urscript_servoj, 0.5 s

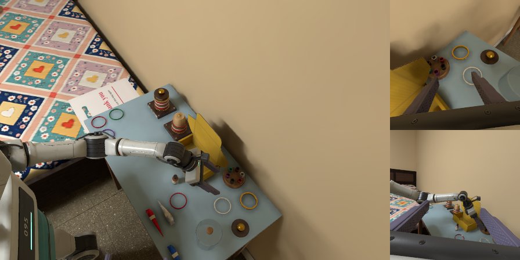R joints 24 26 25 129 -76 87 -20, 394 -165 1126, 36 93 -7, 93 -36 0, 128. L joints 63 12 -45 63 -142 68 12, 733 82 865, 60 -23 -77, -37 -93 0, 83. Torso joints 291. Base. Camera 438 -319 1871, 24 53 -81, 94 -32 7
servoj([0.4141, 0.4579, 0.4409, 2.2434, -1.3182, 1.5271, -0.3552]) # right
rq_move(0) # right
servoj([1.0957, 0.2045, -0.7897, 1.1006, -2.4699, 1.1915, 0.2169]) # left
rq_move(90) # left
set_torso([0.291])
set_base([0.000, 0.000, 0.0000])

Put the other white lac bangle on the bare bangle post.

servoj([0.4141, 0.4575, 0.4410, 2.2429, -1.3174, 1.5274, -0.3557]) # right
servoj([1.1262, -0.0227, -0.8594, 0.7422, -2.5431, 0.9682, 0.2262]) # left
